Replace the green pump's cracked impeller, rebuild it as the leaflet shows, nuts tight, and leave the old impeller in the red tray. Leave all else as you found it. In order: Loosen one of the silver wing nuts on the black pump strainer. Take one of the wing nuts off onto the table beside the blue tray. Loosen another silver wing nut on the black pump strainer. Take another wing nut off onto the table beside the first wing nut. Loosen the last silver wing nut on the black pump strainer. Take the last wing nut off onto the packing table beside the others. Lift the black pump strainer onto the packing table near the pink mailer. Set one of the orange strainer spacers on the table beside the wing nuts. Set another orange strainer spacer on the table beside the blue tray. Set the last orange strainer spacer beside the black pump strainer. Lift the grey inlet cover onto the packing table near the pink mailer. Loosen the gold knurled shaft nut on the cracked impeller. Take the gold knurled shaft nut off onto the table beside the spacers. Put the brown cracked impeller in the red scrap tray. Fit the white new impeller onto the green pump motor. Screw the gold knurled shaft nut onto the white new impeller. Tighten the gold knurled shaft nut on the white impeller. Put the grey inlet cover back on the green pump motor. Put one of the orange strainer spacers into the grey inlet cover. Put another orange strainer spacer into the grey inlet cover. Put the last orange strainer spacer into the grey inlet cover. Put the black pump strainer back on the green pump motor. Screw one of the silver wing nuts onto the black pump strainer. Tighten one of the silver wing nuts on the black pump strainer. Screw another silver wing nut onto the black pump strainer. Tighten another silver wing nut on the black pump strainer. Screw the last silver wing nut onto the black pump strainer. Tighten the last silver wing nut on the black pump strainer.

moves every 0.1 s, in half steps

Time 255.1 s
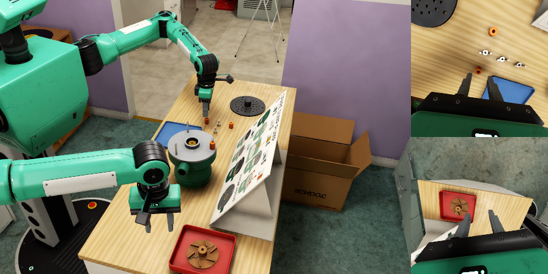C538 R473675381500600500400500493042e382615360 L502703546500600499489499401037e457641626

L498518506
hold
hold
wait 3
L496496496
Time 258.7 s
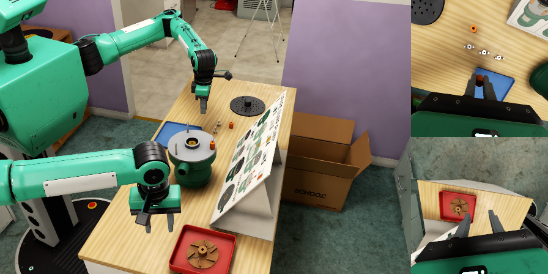C538 R473675380500600500400500493042e382615360 L499689531500600500489500401017e465635617

L474402408
L474404406e546450420
L471416398e544446410
L469428388e541446400
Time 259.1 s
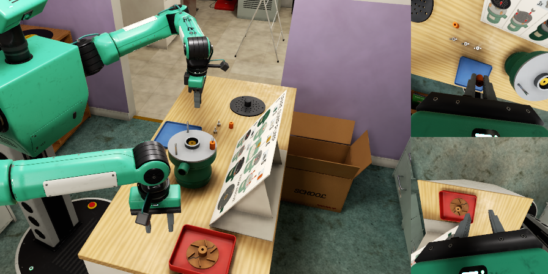C538 R473675380500600500400500493042e382615360 L494670511500600500489500401017e474625601

L467446380
L465462376
L465476374
L465480374498500498500e521470378
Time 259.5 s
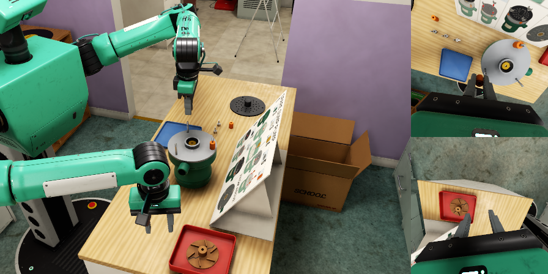C538 R473675380500600500400500493042e382615360 L487661485499600500489500401017e481617577

L465480376e511468378
L467482384
L473488404
L480496428
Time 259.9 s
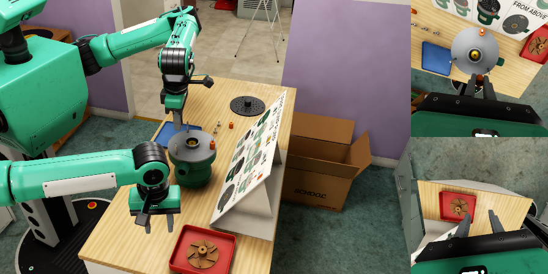C538 R473675380500600500400500493042e382615360 L481658461500600500489500401017e482612553

L488510460
L494518482
L498514498
hold
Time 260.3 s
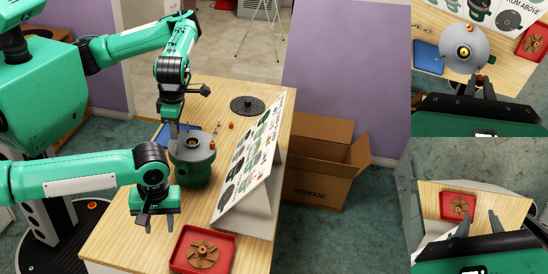C538 R473675380500600500400500493042e382615360 L479660455500600500489500401017e482613548

hold
hold
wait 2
L500500504
hold
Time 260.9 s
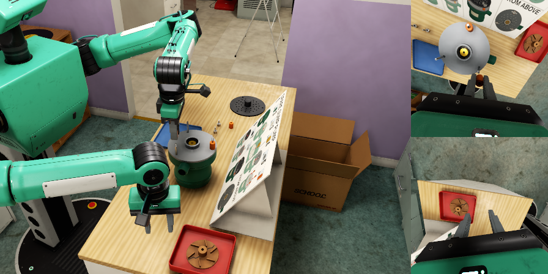C538 R473675380500600500400500493042e382615360 L479660455500600500489500401017e482613548

hold
hold
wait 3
L498514504
L496530506
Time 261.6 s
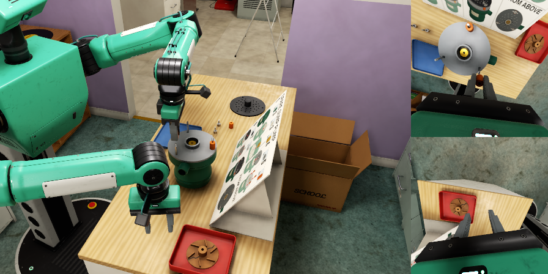C538 R473675380500600500400500493042e382615360 L479663456500600500489500401017e482613548

L496536506
L498528504
L498522502e502508496
L498516500
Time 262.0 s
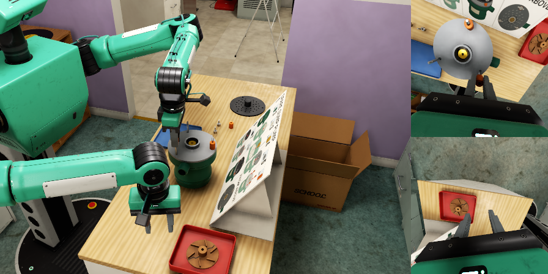C538 R473675380500600500400500493042e382615360 L479669456500600500489500401017e483616549

L498508502
L498502502
hold
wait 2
L498500500
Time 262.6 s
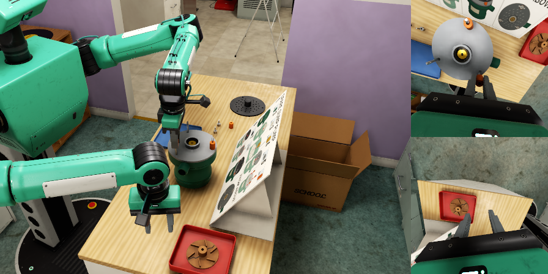C538 R473675380500600500400500493042e382615360 L479670456500600500489500401017e483617549

hold
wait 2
L498500502
L498504502
L498508502
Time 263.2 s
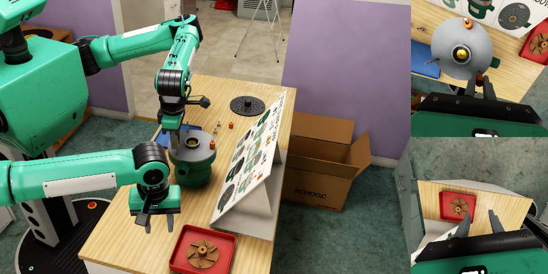C538 R473675380500600500400500493042e382615360 L479670456500600500489500401017e483617549

L498510502
L498510502
L498510502
L498510502
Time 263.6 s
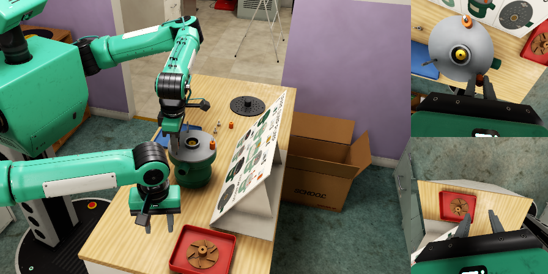C538 R473675380500600500400500493042e382615360 L479673456500600500489500401017e484618549

L498510502
L498510502
L498510502
L498510502
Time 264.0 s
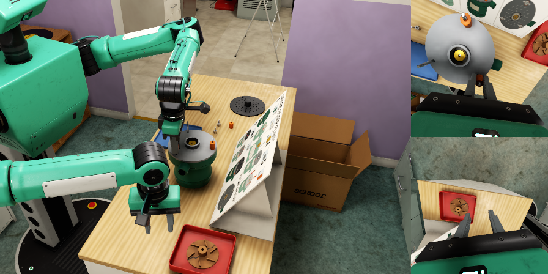C538 R473675380500600500400500493042e382615360 L479675456500600500489500401017e484620549

L498510502
L498510502
L498510502
L498508502
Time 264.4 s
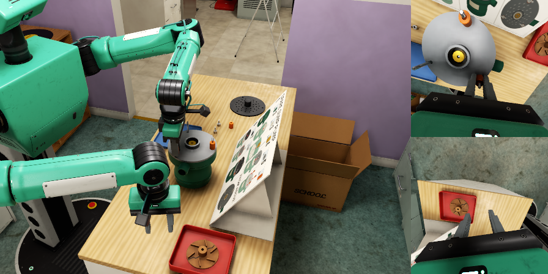C538 R473675380500600500400500493042e382615360 L479678456500600500489500401017e485621549

hold
hold
L498500502500500500519
hold
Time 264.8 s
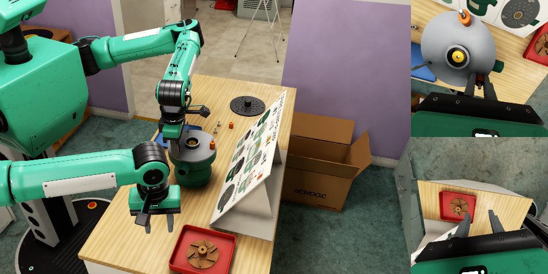C538 R473675380500600500400500493042e382615360 L479678456500600500489500401029e485621549

hold
hold
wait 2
L498478500
L498454502
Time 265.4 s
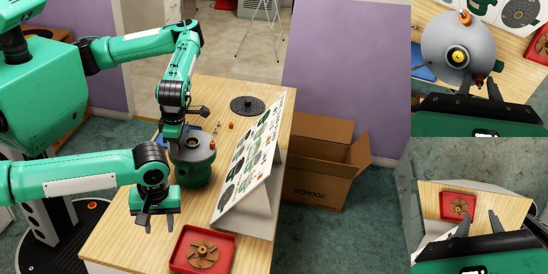C538 R473675380500600500400500493042e382615360 L479677456500600500489500401036e484621549

L500432502e492468498
L502426508e490464500
L510440522
L520464540502502500500
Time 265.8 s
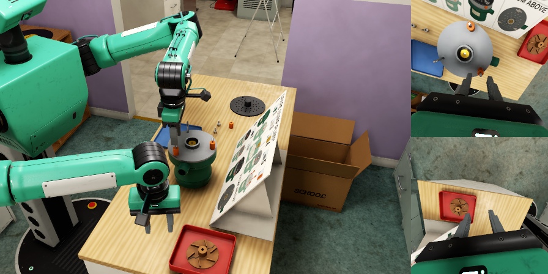C538 R473675380500600500400500493042e382615360 L480664458500600500489500401036e483614550

L536484564500506500500
L548498588500508500500
L557506606500508500500e496518594
L561508612500510500500e492522594
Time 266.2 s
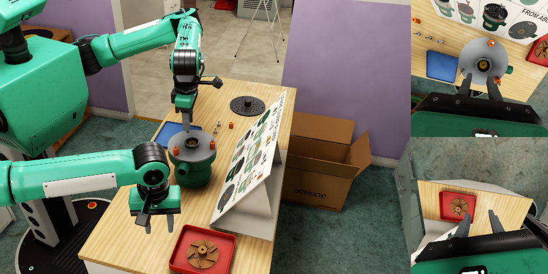C538 R473675380500600500400500493042e382615360 L490663474500600500484500401036e483616566

L563508614500512500500e488526594
L563512614502514500500e484528588
L563520612502516500500e480528584
L561530608502516500500e480534576
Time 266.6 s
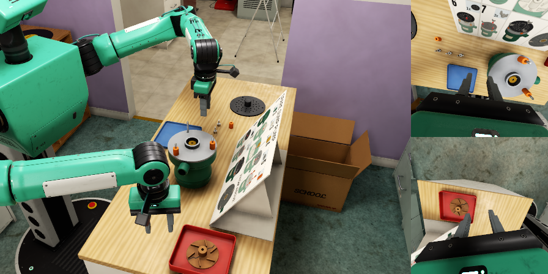C538 R473675380500600500400500493042e382615360 L503666497500600500474500403036e479622586

L557546604500514500500e480538568
L553562598500514500500e480540560
L548574592500514500500e480542554
L546580584502514500500e482538544
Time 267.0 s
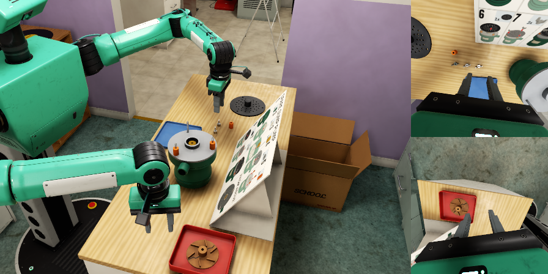C538 R473675380500600500400500493042e382615360 L515678517500600499464499407036e475630601

L546584584502512500500e480536542
L544582580500510498500
L538578572500508498500
L530566556500506498500
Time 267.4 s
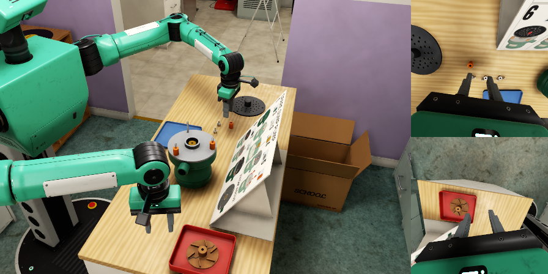C538 R473675380500600500400500493042e382615360 L525696534500600500457500410036e470637609

L518550536500504500500
L506534516
L500518506
hold
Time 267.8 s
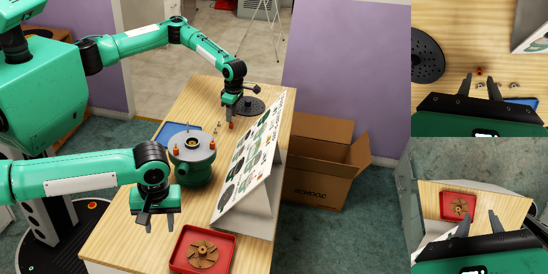C538 R473675380500600500400500493042e382615360 L528704539499600500455500411036e469641611

hold
L498496498
hold
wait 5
L496496496
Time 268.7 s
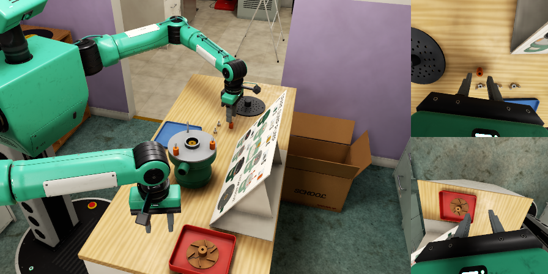C538 R473675380500600500400500493042e382615360 L528704539500600500455500411036e469641611

hold
hold
hold
L498512500500500498500
L500528500
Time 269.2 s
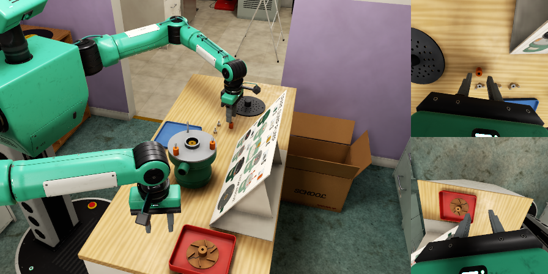C538 R473675380500600500400500493042e382615360 L528705538500600500455500411036e470641611

L500540500e506508492
L500540500e510506486
L498532500
L498520500
